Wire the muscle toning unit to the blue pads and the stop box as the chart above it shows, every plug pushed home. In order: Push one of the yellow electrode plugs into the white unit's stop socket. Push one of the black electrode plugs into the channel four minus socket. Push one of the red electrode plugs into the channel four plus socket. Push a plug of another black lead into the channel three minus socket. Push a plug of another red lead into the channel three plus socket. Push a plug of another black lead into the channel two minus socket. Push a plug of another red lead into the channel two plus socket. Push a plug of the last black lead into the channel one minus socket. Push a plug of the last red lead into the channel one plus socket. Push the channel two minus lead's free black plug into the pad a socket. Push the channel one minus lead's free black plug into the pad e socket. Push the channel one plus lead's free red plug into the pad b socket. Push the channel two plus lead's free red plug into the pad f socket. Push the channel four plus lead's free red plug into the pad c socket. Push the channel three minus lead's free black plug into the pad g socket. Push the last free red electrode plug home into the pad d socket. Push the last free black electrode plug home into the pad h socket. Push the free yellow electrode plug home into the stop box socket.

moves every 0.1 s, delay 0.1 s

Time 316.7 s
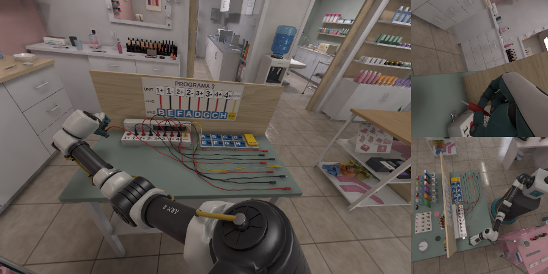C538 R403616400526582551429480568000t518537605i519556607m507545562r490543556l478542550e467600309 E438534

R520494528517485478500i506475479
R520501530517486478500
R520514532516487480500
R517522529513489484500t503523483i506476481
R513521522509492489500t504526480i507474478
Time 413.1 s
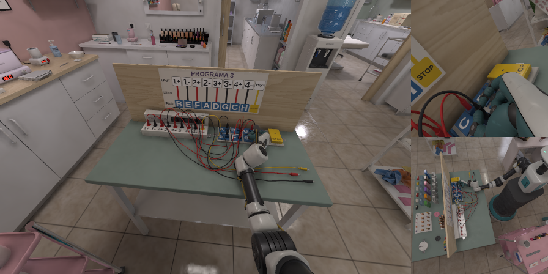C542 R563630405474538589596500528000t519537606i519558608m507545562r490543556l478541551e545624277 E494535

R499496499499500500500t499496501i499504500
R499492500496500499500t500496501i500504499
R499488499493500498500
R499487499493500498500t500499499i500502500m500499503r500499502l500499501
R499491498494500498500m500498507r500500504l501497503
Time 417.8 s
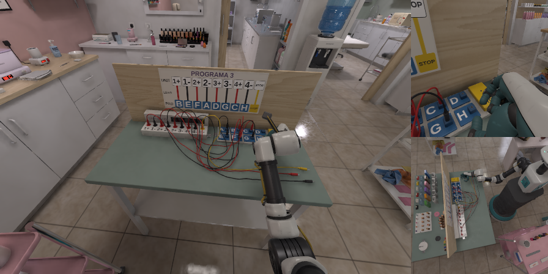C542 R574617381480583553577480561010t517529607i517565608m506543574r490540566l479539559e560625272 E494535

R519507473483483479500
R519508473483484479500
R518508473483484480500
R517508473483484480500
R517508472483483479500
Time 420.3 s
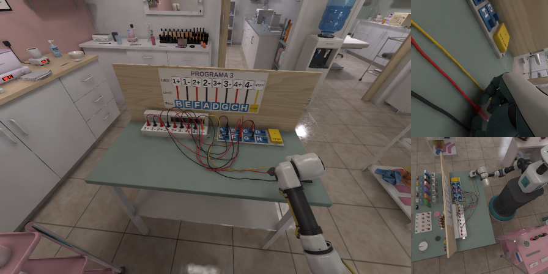C542 R596642350537593496509500600010t517529607i518565607m506543574r490540566l479539559e577627254 E494535

hold
Ri500500501
hold
hold
Rt500505500i500496501
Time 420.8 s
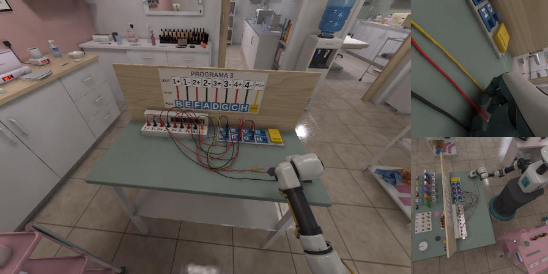C542 R596642350537593497509500600010t517529606i518564607m506543574r490540566l479539559e577627254 E494535

hold
Ri500496501
Ri500495501
Rt500501500
Rt500499500i500495500
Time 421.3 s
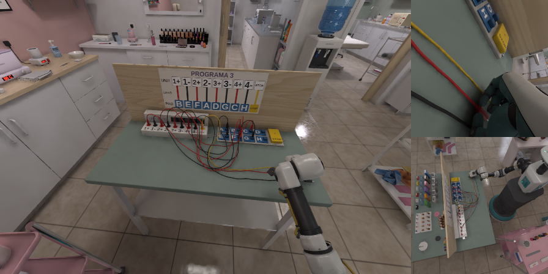C542 R596642350537593497509500600002t517534606i518560608m506543574r490540566l479539559e577627254 E494535

Rt501497500i501495500
Rt502509495i502491495m500500499r500500499l500500499
Rt503521488i504482488m500500497r500500497l500500498
Rt504530479i506476480l501500497
R499497498m500500497r500500497
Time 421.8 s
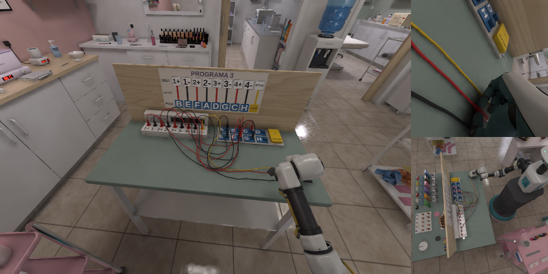C542 R596642350537593497509500600001t518534606i519557607m506543572r490540564l479539558e577627254 E494535

R499486499500500500500i506475479m500500497r500500497l501501497
R500476504503503503500t504529478i506474479m500500497r500500497
R501469512509510508500t504527480i506475481m500500497r500500497l500500498
R501470518514515513500t503523484i505478485m500500497r500501497l500500498
R501472522516518515500t502519487i504482488m500500497l500500498
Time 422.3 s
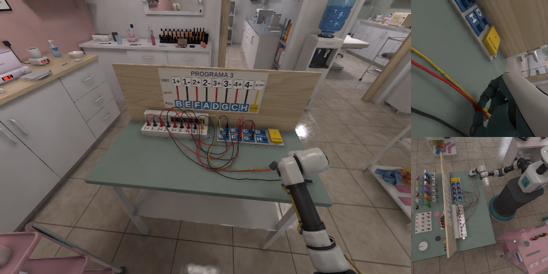C542 R596634353530595501518493598000t518536607i519557608m506544568r490540560l479540554e580624258 E494535

R501475524517518516500t501515490i503486491m500500497r500501497l500501498
R501477525517519516500t501514492m500500497l500501498
R499480526518519516500
R496482528518519516500m500501498r500501499l500501499
R493486532518518516500
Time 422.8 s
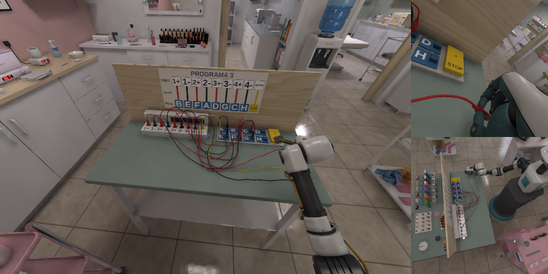C542 R596623367507597524552476582000t518536606i518557608m506544563r490541557l478541551e577622266 E494535

R489489536517518517500
R486492538517519517500t502515491i503485490m500501500r499501499
R484493540517519516500
R484494540518519515500t503518489i504482487
R484494541518519516500t503521487i504480485
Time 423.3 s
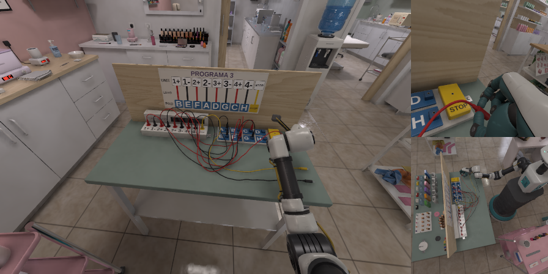C542 R590619387493585552582475552000t517536606i519557608m506545563r490543556l478541551e562620279 E494535

R484495541518519516500t504524484i505477482
R484496541517519516500t504526481i506476479
R485501539516517515500t505528479i507474477
R489509535515515514500
R493518531512513511500
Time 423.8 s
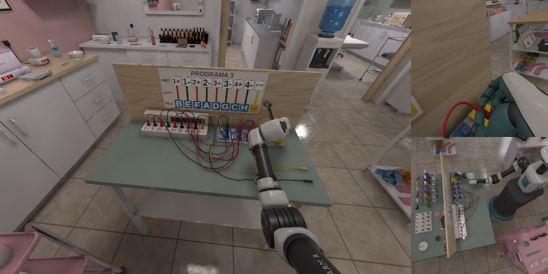C542 R582618409493564577598490517000t517538605i518557608m506545563r490543556l478541551e549610292 E494535

R496520524509510508500t506526480
R497517517507507506500
R498511509504504504500t506526481
Rt505522485i506476481m500500499r500501499l500501499
Rt504518489i505479485m500501498r500501498
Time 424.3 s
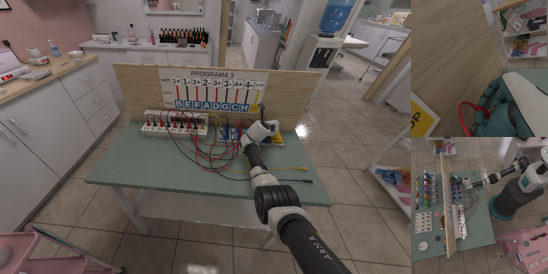C542 R581626420497553585600500503000t517538605i518557608m506545563r490543556l478542551e547601299 E494535

Rt503514492i504483488l500501499
R500499498t502512494i503485490m500500499
Rm500499501r500500501l501500501
hold
hold
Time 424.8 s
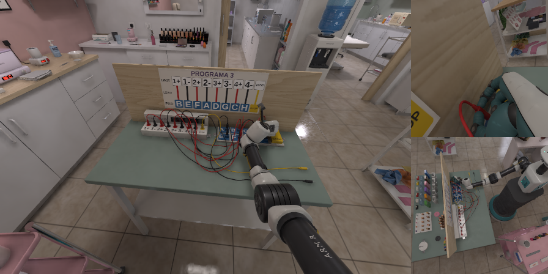C542 R581626420497553585600500503000t518536606i519557608m506545561r490543555l478543550e547601299 E494535

hold
R500497498
hold
R499497498
R499497498
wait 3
R500500502495500500500
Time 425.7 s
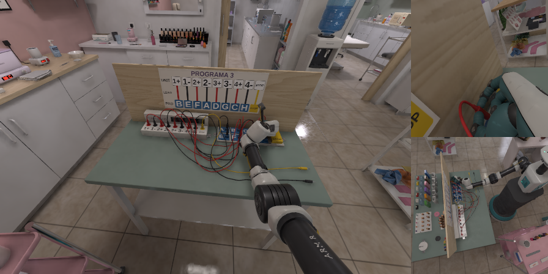C542 R581626420497553585600500503000t517536606i519557608m506545562r490543555l478543550e547601299 E494535

R501503504490500500500
R500502503492500500500t503515492i503484488m500500501l500499500
Rt503513493i502485489
R499500498
R499500498
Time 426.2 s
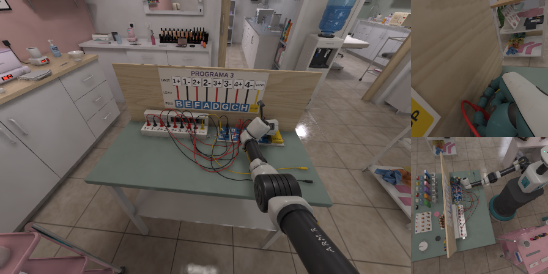C542 R582628421497561579600500503000t518536606i520556608m506545563r490543555l478542550e547595303 E494535

R499501498
R499499497
R498499496
R498500495
R498500494
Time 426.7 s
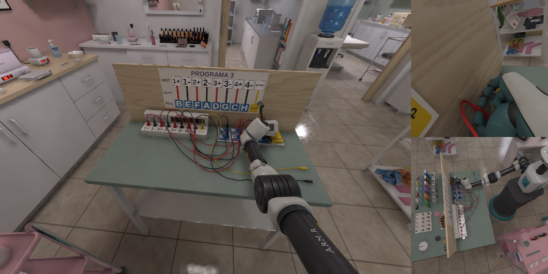C542 R581629420497561579600500503000t518536606i520556608m506545563r490543555l478542550e546596302 E494535

R499500493
R500499490
R500499487t502515493i502484489
R499502489t502518490i503481486
R499505493t503521487i504479483
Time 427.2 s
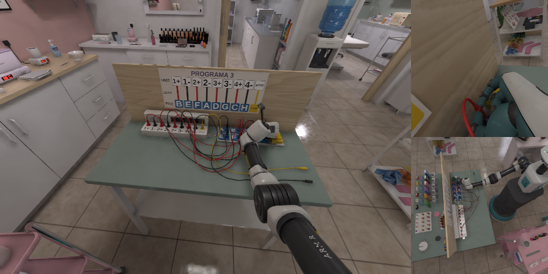C542 R581629417497561580600500503000t519536607i519557608m506545563r490543555l478542550e547602298 E494535

R498505496499500500500t503524484i505477480
R498504497t502526481i506475477
Rt502528479i507473475
hold
hold
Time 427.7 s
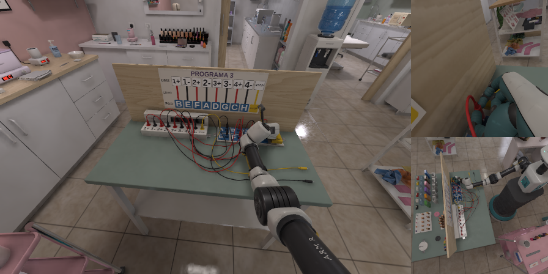C542 R582630417497561579600500503000t522537607i519558608m506545563r490543555l478542550e547603298 E494535

Ri507472474
hold
hold
Rt500526480
hold
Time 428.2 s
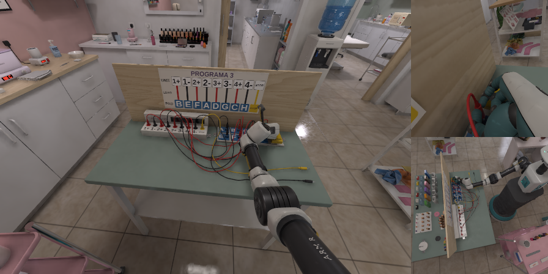C542 R582630417498561579600500503000t522538606i518559608m506545563r490543555l478542550e547603298 E494535

hold
R497503498
R497505498
hold
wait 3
Rt499525481
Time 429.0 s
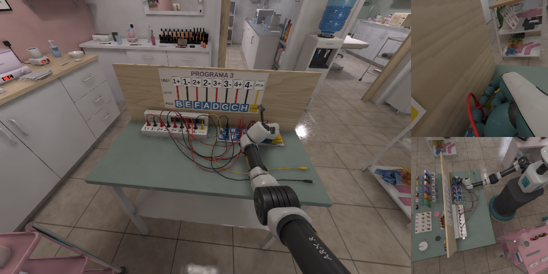C542 R582630417497561579600500503000t522539606i519559608m506545563r490543555l478542550e547602299 E494535

hold
R497505497
R496507497
R495508496
hold
hold
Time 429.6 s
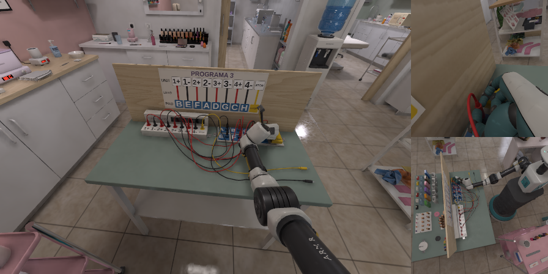C542 R581631417498561580600500503000t522539606i519560608m506545563r490543555l478542550e547603298 E494535

hold
R497504497t498515491i504480488
R498501498500500500500t500501499i501497499
R498499498t500498500i500502500
R499496498502500500500t500496500i499504500
R499491499504500501500i499504500
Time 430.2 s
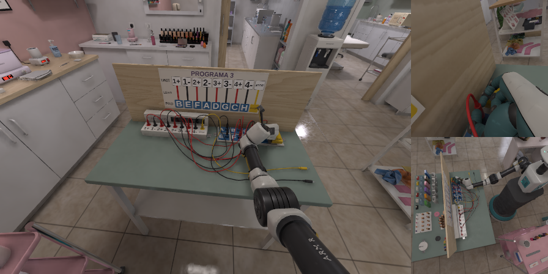C542 R581631416498561580600500503001t522537607i519561608m506545563r490543555l478542550e547604297 E494535

R500487500507500501500
R500487500508500501500t498497500i500499500m500499505r500499502l500499501
R500490499507500500500t497497500i500499500m500499506r500498506l501498505
R499493499t497498500m500500506r500498505l501499504
Rt498499500m500500506r500499507l501499506
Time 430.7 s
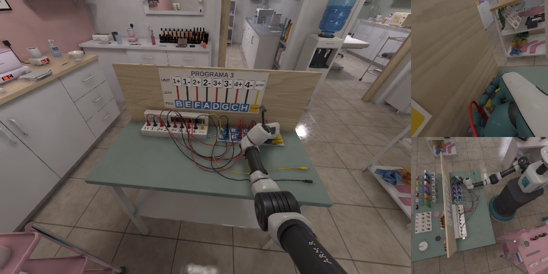C542 R581626417497552585600500503006t520532606i518563608m506544568r490541559l478540553e548606296 E494535

Rm500499505r500499505
Rt499499500r500499504l501499504
Rm500500502r500500502l500500502
Rt499505500i500495500r500500501
hold
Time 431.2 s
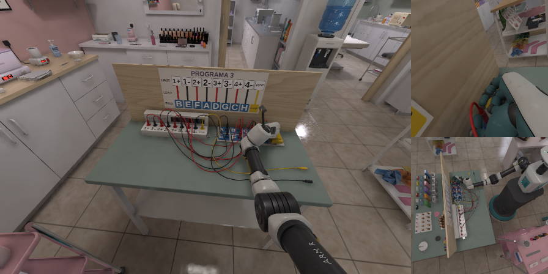C542 R581626417497552586600500503005t518532606i518562608m507544574r490540566l478539559e548606296 E494535

Ri501495500
Ri501495500
Ri501495500
Rt500497500i500495500
Rt500500498i500497498
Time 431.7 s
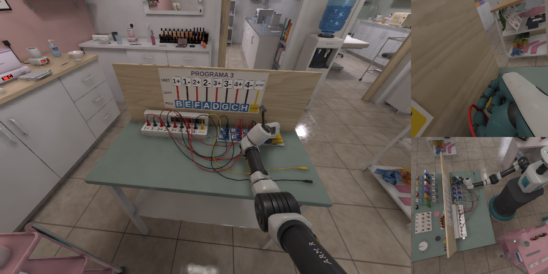C542 R581626417497552586600500503000t517536607i519554609m507544574r490540566l478539559e548606296 E494535

Rt501509494i501492494m500500498r500500498l501500498
Rt502516490i503487490m500500497r500500497
Rt503518490i504484489m500500497r500500497l501500497
R499499499m500500497r500500497
R499502499500500499500i504483488m500500497r500500497l501500498
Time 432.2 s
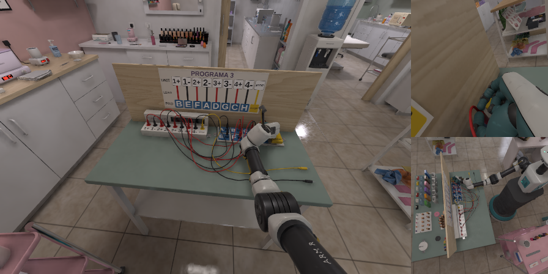C542 R581626417497551586600500503000t517536606i519553608m507544571r490540563l479539556e548606296 E494535

R499505499t503519489m500500497r500500497l500501498
R499508498500500498500m500500497r500500497l500500498
R499510498500500498500m500500497l500500498
R500512498m500500497r500501497l500501498
R500514498499500498500
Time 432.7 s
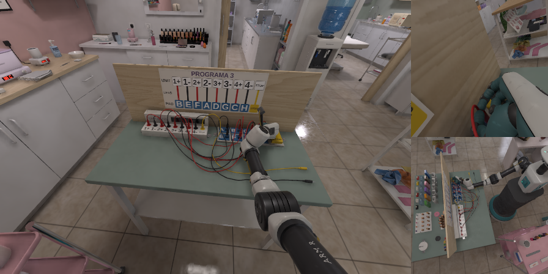C542 R581627418498550587600497504000t518538605i519552607m507544566r490540559l479540553e548605297 E494535

R500516497t502517491m500501497l500501498
R500518497498500498500
R499520496r500501499l500501499
R499521496
hold
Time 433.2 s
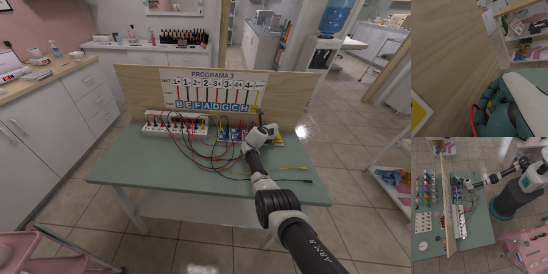C542 R582628419500550587600494504000t519538604i519552606m507545563r490542556l478542551e548604298 E494535

Ri503484490r499501499
hold
hold
R499511497t500514494i502486492m500500501r500501501
R499507497498501502500t499505498i500496497m500499505r500500503l500499501
R499502497499501504500t499494503i499508500m499499509r500498508l501499504
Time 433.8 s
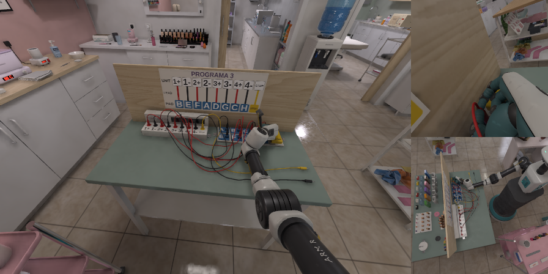C542 R582629418499550586600495504000t519538604i520553606m507545563r490543556l478542551e548605298 E494535

R500498496499500504500t498491503i498512501m499501507r500499506l501498505
R500493488t498490504i498512502m500500506r500499503
R501485480499499500500t499494501r500500502
R501473474495494495500t500498500i500501501r500500502l500500502
R501464472490489490500t500500499i500499500m500500501r500500502
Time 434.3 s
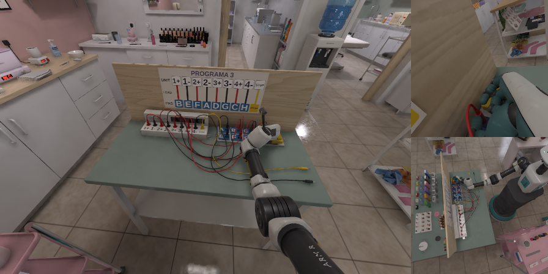C542 R582626412497553585600499505012t517528607i517567608m507544573r490541564l479540556e549612290 E494535

R504465469486484486500l500500502
R507472467484482484500r500499501l500500502
R512485464483481483500
R514496462483480483500
R516504461483481483500l501499501
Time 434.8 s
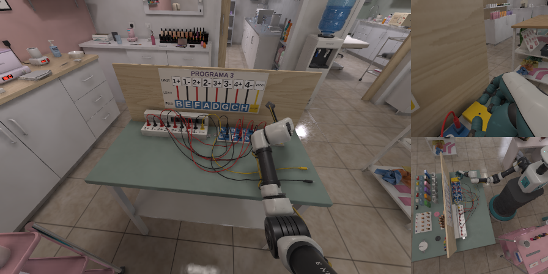C542 R585615395490574566591480535011t517529606i517565608m507544574r490540566l478540559e559619281 E494535

R516506461483481482500
R516506461483481482500
R516506461483481483500
R516507461483481483500
R516507461483481483500
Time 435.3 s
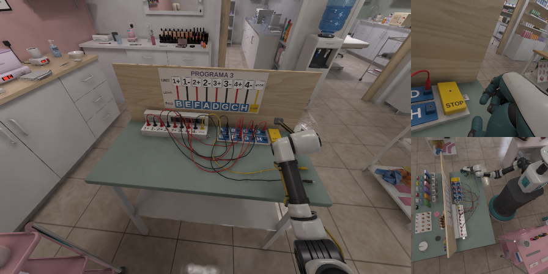C542 R594619375498592539566472570011t517529606i517565608m507544574r490540566l479539560e577622267 E494535

R515507461483481483500
R515507461482481483500
R515508461482481483500
R515508461483481484500
R514511462484482484500
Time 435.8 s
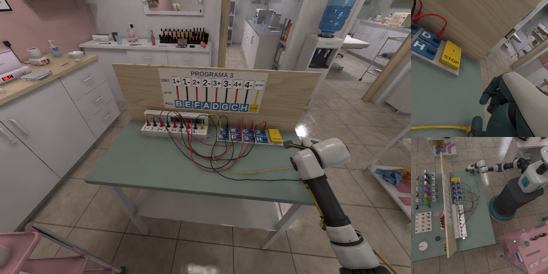C542 R602624355518598512531482593011t517529606i517565608m507544574r490540566l479539560e597614252 E494535

R512514464485483485500
R509515473488487489500
R506512482491491492500
R502507491
R500502496
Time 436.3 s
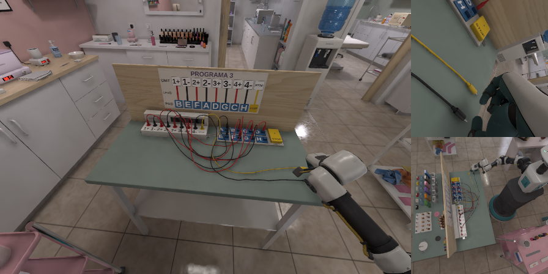C542 R608631340537593498506500600011t517529606i517565608m507544574r490540566l479539560e609605241 E494535

R499499499500500500500
hold
hold
R498506501500502500500
R497513502500503500500
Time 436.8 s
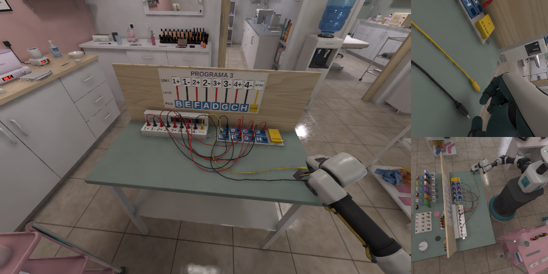C542 R608632340537593498506500600011t517529606i517565608m507544574r490540566l479539560e607606241 E494535

R496518503500504499500
R496518503500504499500
R496515502
R498511500
R499508499
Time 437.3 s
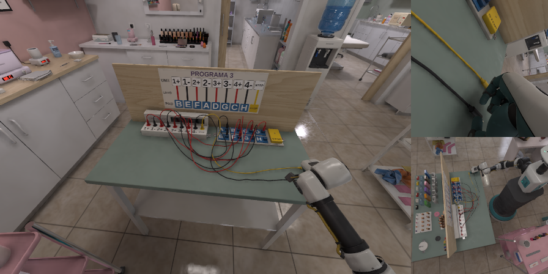C542 R607641341537593495511501599011t517529606i517565608m507544574r490540566l479539560e597617243 E494535

R499507499
hold
hold
Rt500505500i500496501
hold
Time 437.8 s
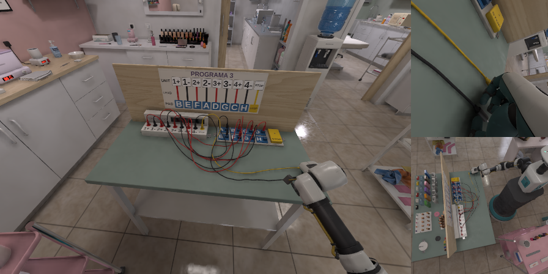C542 R607643342537593496511500599010t517529606i518565607m507544574r490540566l479539560e596618243 E494535

Ri500496501
Ri500496500
Rt500501500i500496501
Rt500502500i500496501
Rt500502500i500496501
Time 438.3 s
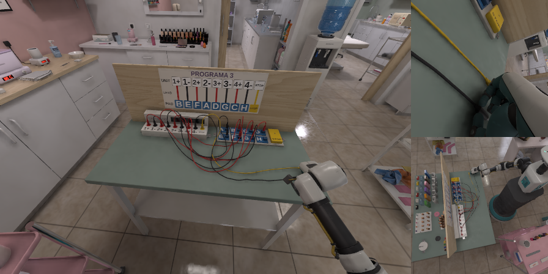C542 R607642342537593496511500599003t517534606i518560607m507544574r490540566l479539560e596618243 E494535

Ri500496500
Rt502509495i502491495m500500499r500500499l500501499
Rt503520487i504482488m500500497r500500497l500500497
R500500498t505527479i506475480
R500490498500501500500t504527480m500500497r500500497l501500497
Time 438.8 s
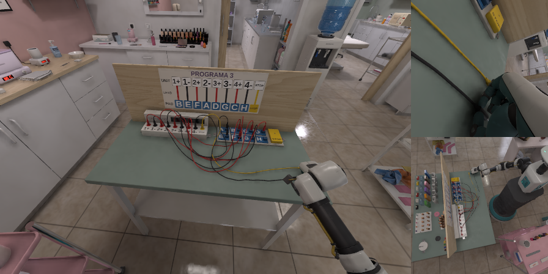C542 R607642342537593496511500599000t518536606i519558607m507544572r490540564l479539558e596618243 E494535

R500479501502502501500t504528479i506474480m500500497r500500497
R499470508508507506500t504526479i506475481m500500497l501501498
R499469515514512512500t502520486i505478485m500500497r500500497l500500498
R500472518517516516500t502516490i504481488m500500497l500500498
R500475519518518517500t501512493i503485491m500500497r500501497l500500498
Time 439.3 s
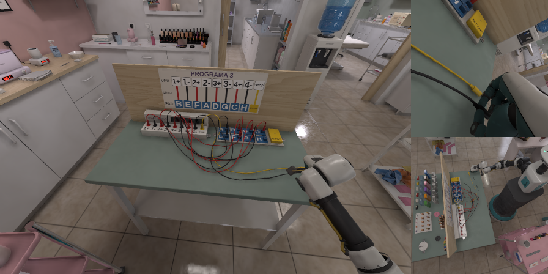C542 R607632346527596505524489597000t518538605i518558607m507544567r490540560l479540554e602612245 E494535

R499477520519518517500t501510494i503486492m500500497r500501497l500501498
R496478521520518517500m500500497l500501498
R493480523520518517500
R488484526519518517500t501512493i503487492m500501498r500501499l500501499
R482488530519518517500
